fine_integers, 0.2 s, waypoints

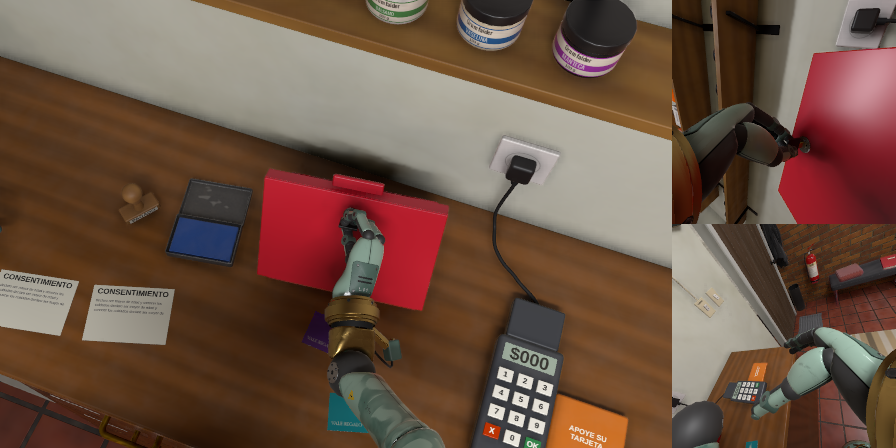R 314 30 385, 34 83 -43, 81 -50 -32, 81, tips 13 -10 103, 18 89 104, 3 90 105. L 285 546 209, -16 86 -48, -43 -50 -75, 0, tips 12 -32 104, 17 -45 104, 4 -43 103. Camera 203 165 1000, 7 44 -90, 99 -12 2
31449,2973,38519,-19911,-8644,-9727,8060,1259,-1032,10331,1784,8896,10429,337,8961,10529,28477,54615,20895,-20670,3668,4408,0,1225,-3204,10392,1721,-4548,10438,400,-4304,10291

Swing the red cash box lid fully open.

31435,2961,38511,-19890,-8645,-9739,8060,1258,-1031,10331,1785,8896,10429,337,8961,10529,27637,52309,20996,-19313,2994,4083,0,1220,-4887,9694,1676,-3653,10053,405,-4200,10195
